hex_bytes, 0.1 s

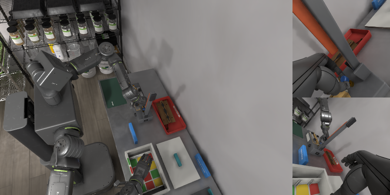R 41 937 266, 17 89 42, 34 -45 83, 81, tips 13 -11 103, 18 89 104, 3 89 105, -11 90 102, -24 88 86. L 54 1030 667, 0 100 0, -99 0 -17, 4, tips 14 -28 104, 13 -50 105, 6 -38 52, -9 -36 47, -18 -35 43. Base. Camera 1978, 5 80 59, 100 -7 0

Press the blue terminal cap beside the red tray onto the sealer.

80080080080080080000080080080080080080080080080080080080080080080080680582D800800800FFF800800800800800800800800800800800800800800800800800800
